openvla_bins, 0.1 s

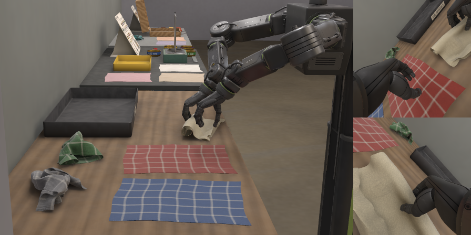R 61 13 1917, -3 96 27, -99 0 -11, 22, tips 19 18 105, 13 54 106, 2 51 107, -10 48 102, -23 44 92. L 106 20 1654, -1 96 27, 97 7 -22, 30, tips 13 -18 105, 17 -61 105, 3 -60 105, -11 -61 102, -23 -62 91. Base. Camera 570, 1 -96 -27

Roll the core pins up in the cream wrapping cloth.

127 126 128 128 127 128 25 128 128 128 128 128 128 128 128 128 128 128 128 128 128 128 128 128 128 128 128 128 93 128 128 128 128 128 128 128 128 128 128 128 128 128 128 128 128 128 128
